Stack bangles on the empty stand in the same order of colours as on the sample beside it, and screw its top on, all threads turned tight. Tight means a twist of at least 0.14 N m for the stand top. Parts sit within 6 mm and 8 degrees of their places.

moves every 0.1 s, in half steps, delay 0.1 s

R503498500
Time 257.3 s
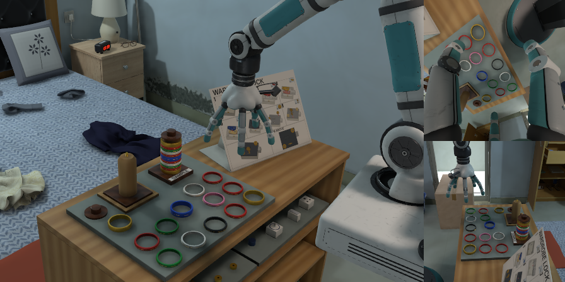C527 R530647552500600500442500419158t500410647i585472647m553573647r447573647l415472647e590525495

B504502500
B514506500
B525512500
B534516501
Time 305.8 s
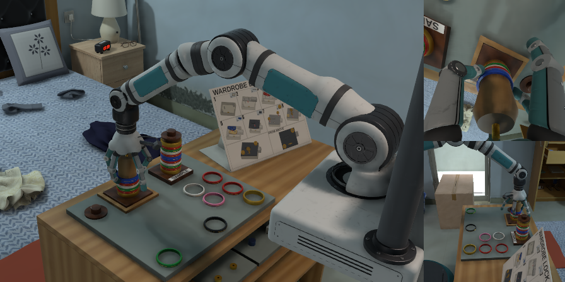C527 R449698577500600500406500466068t500458647i590471645m525535647r475533646l408470644e521582527

R501478499t500497500m502502500r499503500
R503458500t500493500i508497496m504505500r496506500l493498496
R504430501t500490500i513496493m506508500r494508500l488496493
R509412503t500491500i513496492m505507500r494508500l485495489
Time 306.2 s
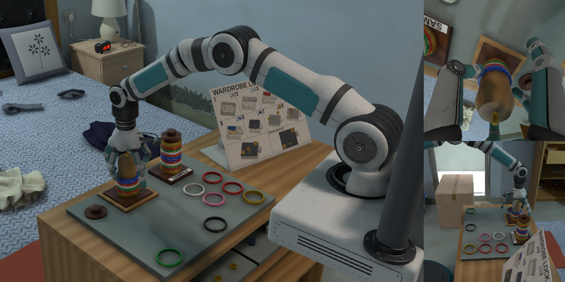C527 R449693577500600501406500466074t500455647i591470644m527537647r474536647l407470644e522579526

R533412514i513496491l487496490
R562426527i511496492r498503500
R582442535i508497493l494498495
R591456538i505498496
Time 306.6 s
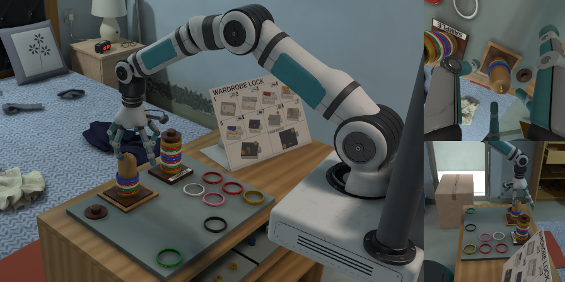C527 R456675580500600501406500466092t500446647i608465634m532543647r468543647l391465633e529566525

R593466540l498499498
R598476542
R599488543
R598498542
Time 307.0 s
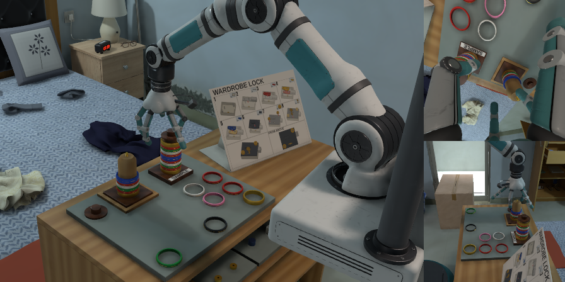C527 R476668589499600500406500466092t500446647i613463629m532544647r468544647l388464630e540554527

R596512540
R593526540
R586544536
R579558532
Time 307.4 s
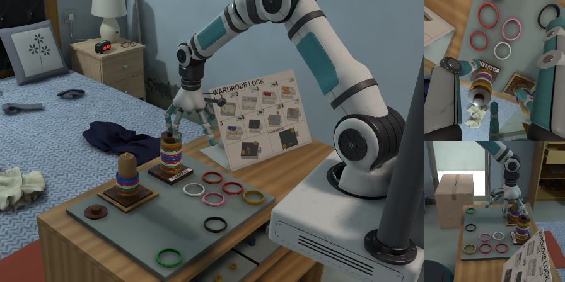C527 R498671598499600500406500466092t500446647i613463629m532544647r468544647l388464630e550551531

R568574527
R553584522
R540592515
R529592510
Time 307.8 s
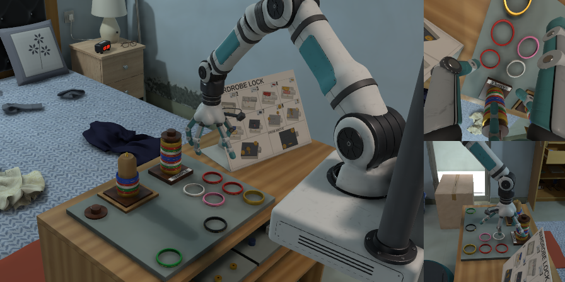C527 R512687605500600500406500466092t500446647i613463629m532544647r468544647l388464630e553557539

R517580505
R509564503
R504544498
R501526499
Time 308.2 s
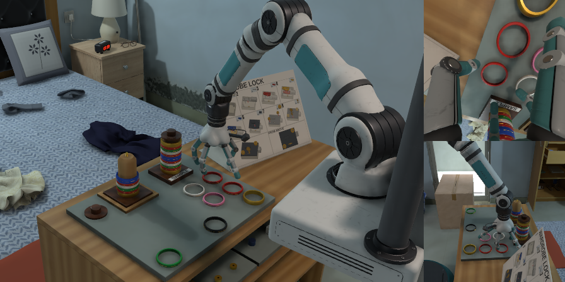C527 R517705607500600500406500466092t500446647i613463629m532544647r468544647l388464630e552568546

R501510499
R501502499
hold
hold
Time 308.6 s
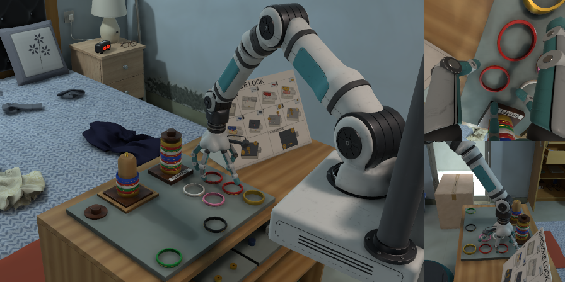C527 R517709607500600500406500466092t500446647i613463629m532544647r468544647l388464630e551570547

hold
hold
R500498497
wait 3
R501516499t500504500m498497500r502497500
R500530500t500507500m496494500r504495500
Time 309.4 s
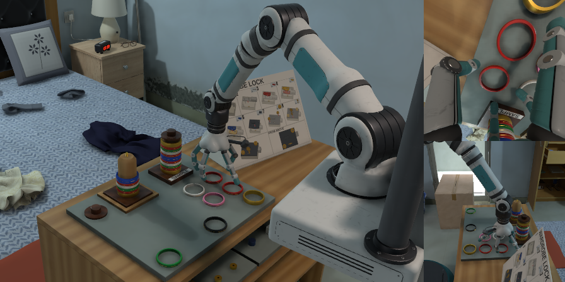C527 R516709606500600500406500466092t500446647i613463629m532544647r468544647l388464630e551570547

R500528500t500510500m494492500r506492500
R500516500t500511500m493491500r507491500
R501506499t500507500m496494500r505494500
Rt500504499i499501501m497496499r502497499l501500501
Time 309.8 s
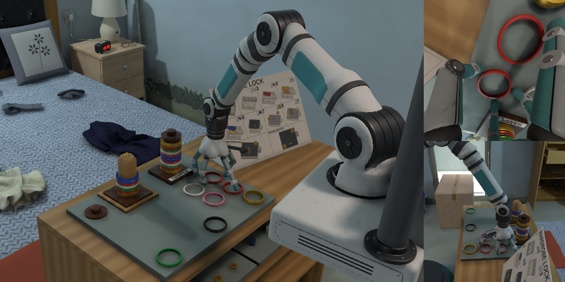C527 R516715607500600500406500466075t500456647i613463629m528537647r473537647l388464630e550575549

Rt500506498i496501503m494493498r503495498l505501504
R503498500t500509497i494502505m493491498r504494498l506502505
R503482500i494502505m495494499l506502505
R501462499500500500500t500508498i494502505r505493498l506502505
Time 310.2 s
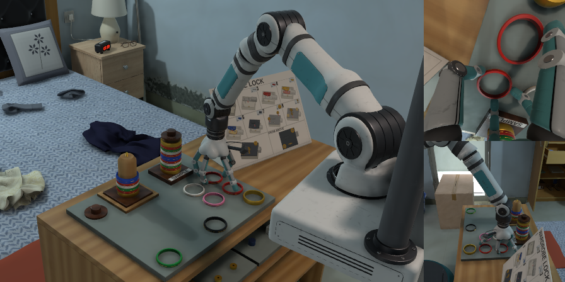C527 R516715607500600500406500466066t500460646i609464632m524533646r475534646l392465633e550575549

R497434497i494502505l506502505
R494414495i494502504l506502504
R484404491i494502504r504493499l506502504
R473404485i494502504l506502504
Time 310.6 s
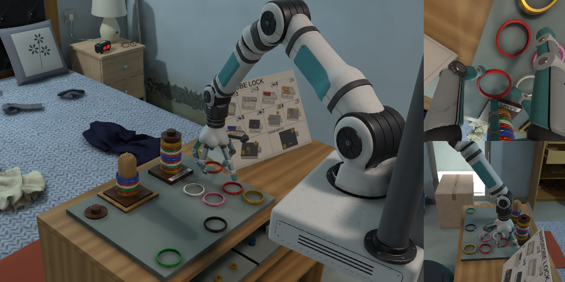C527 R515702606500600500406500466066t500460646i602467638m524533646r476534646l398467638e552566545

R457412479i493502504l507502504
R445420474i493502504
R434432468
R425444466i496502502r504492498l503501502
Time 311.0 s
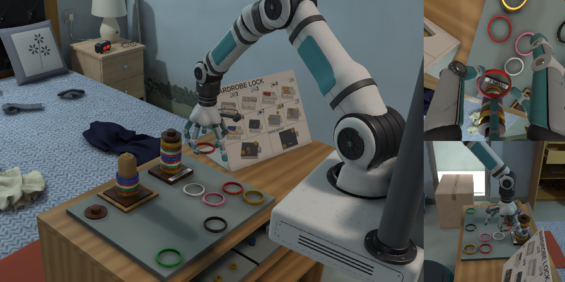C527 R506682602500600500406500466066t500460646i594469643m524533646r475534647l406469643e551555536

R418456462
R415466459
R412474459
R412482459
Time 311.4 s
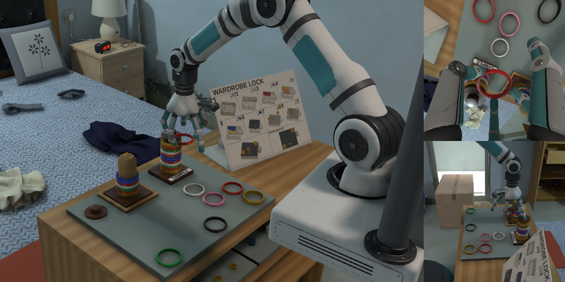C527 R488672594500600500406500466066t500460646i590471645m524533646r475533647l408470645e545553530

R412488459i499500500m497495499r504492498l499500499
R412494459
R412502459
R418506462l502501500
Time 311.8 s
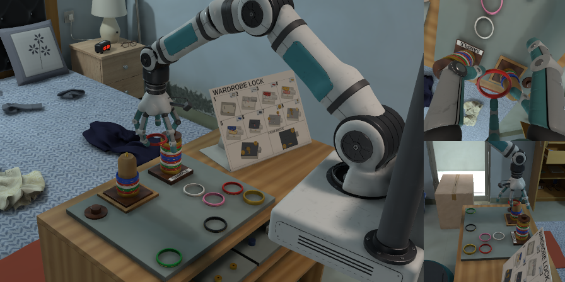C527 R468670585500600500406500466066t500460646i589471645m524533646r475533647l409470644e536558526

R432510467
R448514476
R468516484
R486514492
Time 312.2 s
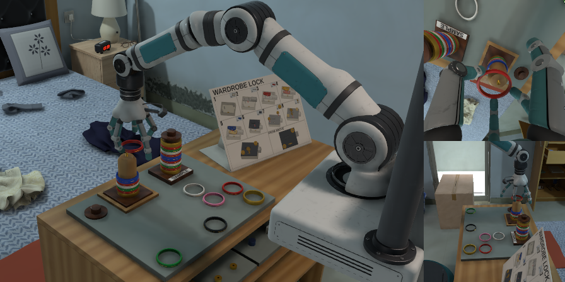C527 R452672578500600500406500466066t500460646i589471645m524533646r475533647l411471644e527567524

R497506497
hold
Rm498495499l500500501
hold
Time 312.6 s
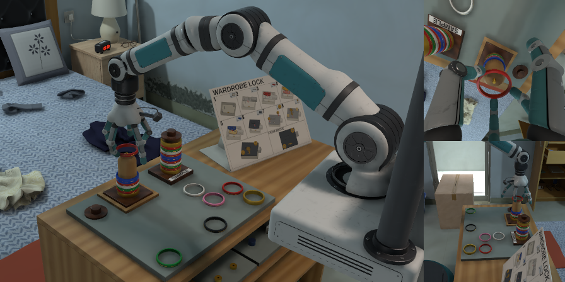C527 R450675577500600500406500466066t500460646i589471645m524533647r475533647l410471644e526569523

hold
hold
hold
R504498501
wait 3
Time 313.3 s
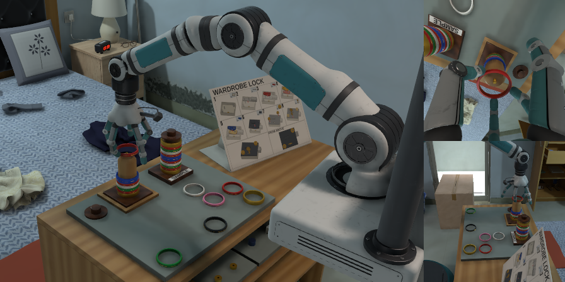C527 R450675577500600500406500466066t500460646i589471645m524533647r475533647l411471645e526569523

R501512499m499496499r504492497
R501526499
R501536499
R501540501
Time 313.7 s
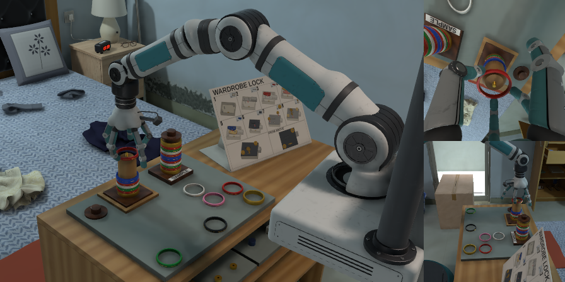C527 R450679577500600500406500466066t500460646i589471645m524533647r475533646l411471645e525570524

R501550501
R503554500
R503548500
R503534500
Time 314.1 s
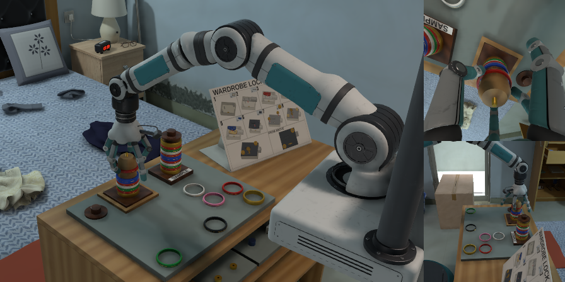C527 R449690577500600500406500466066t500460646i589471645m524533647r475533646l411471645e523577525

R503516500
R503502500
hold
hold
R503498500t500506498m499497499r503494498
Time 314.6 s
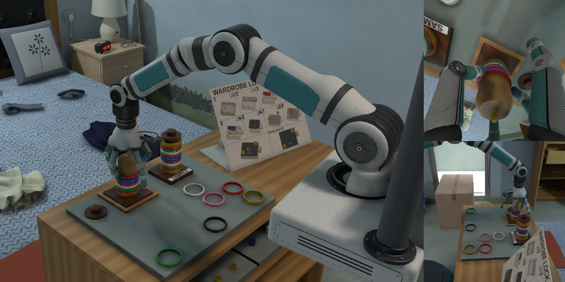C527 R450694577500600500406500466066t500460646i589471645m524533647r475533646l411471645e522579526

R503500500t500502500m500499500r501498500
Rt500499500m500501500r499500500
Rr499501500
Rm501501500
R503494500t500499500m501501500r500501500
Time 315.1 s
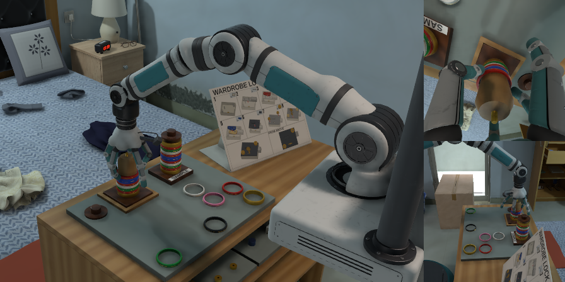C527 R450694577500600500406500466068t500458647i589471645m525534647r474534646l411471645e522580526

R503478500t500497500m502502500r498502500
R504458501t500493500i508497496m504506500r496505500l492497496
R510434501t500490500i515495491m506508500r495508500l487496492
R521418503t500491500i516495490m505508500r495508500l487496492
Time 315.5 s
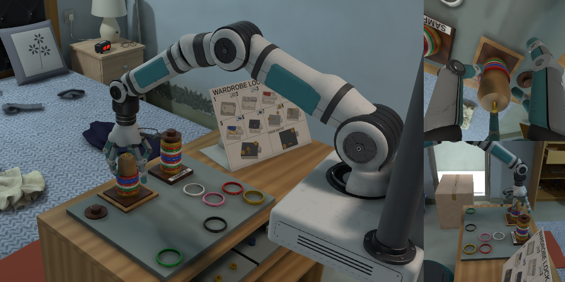C527 R450689577500600500406500466075t500455647i591471644m527536647r472536646l409470645e523577525

R551424509500502500500i514495490r497505500l488496492
R581442515i510497492l488496491
R597460519499502499500
R601476520499502499500i504499497l495498495
